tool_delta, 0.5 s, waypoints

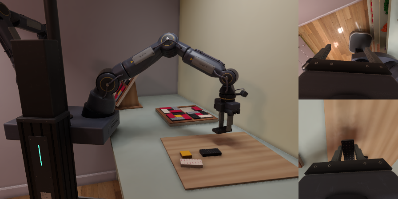R 338 353 887, 1 100 0, 38 0 -92, 38. L -646 123 1354, 0 100 0, 99 0 -13, 110. Base. Camera 436, 0 25 97, 100 1 0

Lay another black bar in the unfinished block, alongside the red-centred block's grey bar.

R549304499500499509494 L500500500500500500500 B500500500
